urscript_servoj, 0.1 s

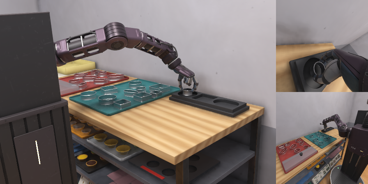R joints 66 140 -116 61 88 -53 81, -249 -686 53, -1 0 -100, -88 -48 1, 38, tips 13 14 105, 20 65 106, 5 64 105, -9 35 47, -18 35 43. Torso joints 531. Base. Camera -1025 314 428, 71 -64 -29, -68 -73 -5
servoj([1.1513, 2.4418, -2.0216, 1.0591, 1.5446, -0.9264, 1.4101])
rq_move(135)
set_thumb([0.013, 0.014, 0.105])
set_index([0.020, 0.065, 0.106])
set_middle([0.005, 0.064, 0.105])
set_ring([-0.009, 0.035, 0.047])
set_little([-0.018, 0.035, 0.043])
set_torso([0.531])
set_base([0.000, 0.000, 0.0000])

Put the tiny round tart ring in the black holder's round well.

servoj([1.1730, 2.4322, -2.0424, 1.0508, 1.5326, -0.9162, 1.4209])
rq_move(181)
set_thumb([0.014, 0.027, 0.103])
set_index([0.019, 0.057, 0.105])
set_middle([0.005, 0.057, 0.103])
